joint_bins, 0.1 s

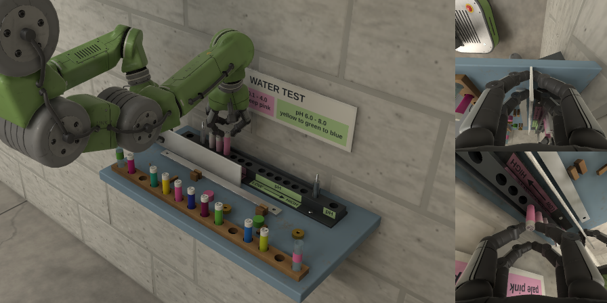R joints -5 12 45 45 161 105 15, 644 -87 94, 24 27 -93, -74 67 0, 10, tips 19 -14 146, 18 12 146, -18 7 144, -18 -5 144. L joints -2 16 25 55 163 116 -34, 576 87 25, 0 -37 -93, 100 0 0, 0, tips 18 6 146, 18 -7 146, -18 -7 146, -18 6 146. Torso joints 791. Base. Camera -230 -861 770, 63 56 -54, 66 -75 1

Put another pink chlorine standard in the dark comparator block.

128 129 125 127 130 124 129 0 128 128 128 128 128 128 128 128 128 128 128 128 128 128 128 128 128 128 128 0 128 128 128 128 128 128 128 128 128 128 128 128 128 128 128 128
